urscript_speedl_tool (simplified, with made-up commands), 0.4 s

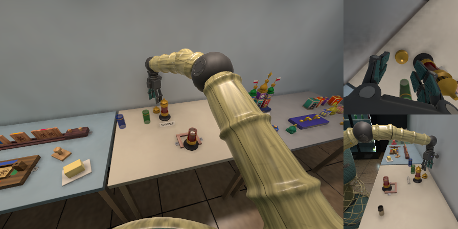R -115 459 779, 0 100 -1, 70 0 -71, 64. Base. Camera 569, 0 61 79, 100 0 0

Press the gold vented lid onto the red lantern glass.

speedl(in_tool([-0.002, 0.001, 0.086, 0.00, 0.00, 0.00]), a=5)
rq_move(109)
set_base([0.000, 0.000, 0.000])
